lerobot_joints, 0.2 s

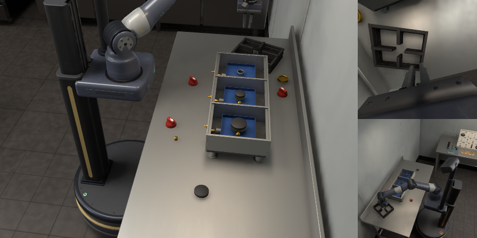R joints -37 64 33 0 83 -54, 577 388 164, 0 -1 -100, -100 -1 0, 14. Torso joints 580. Base. Camera 509 -1340 1095, -11 73 -67, 99 15 0
{"j1.pos": -36.7, "j2.pos": 64.5, "j3.pos": 32.5, "j4.pos": -0.1, "j5.pos": 83.3, "j6.pos": -53.8, "grip.pos": 13, "t1.pos": 580.2, "forward.pos": 0.0, "left.pos": 0.0, "turn_left.pos": 0.0}

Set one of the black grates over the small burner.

{"j1.pos": -36.6, "j2.pos": 64.3, "j3.pos": 32.7, "j4.pos": 0.0, "j5.pos": 83.2, "j6.pos": -53.9, "grip.pos": 13, "t1.pos": 580.2, "forward.pos": -2.2, "left.pos": 14.4, "turn_left.pos": 0.0}
